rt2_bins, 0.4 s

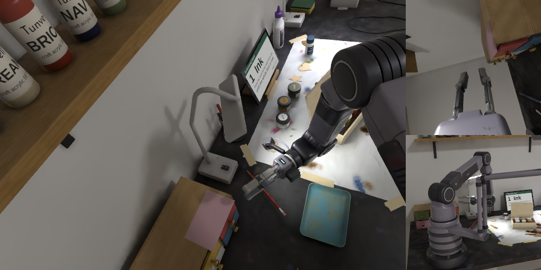R 363 149 193, -25 97 0, -1 0 -100, 24. Camera 140 203 736, 61 0 -79, -31 -92 -23

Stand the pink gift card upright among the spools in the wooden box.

0 127 140 99 128 128 128 188
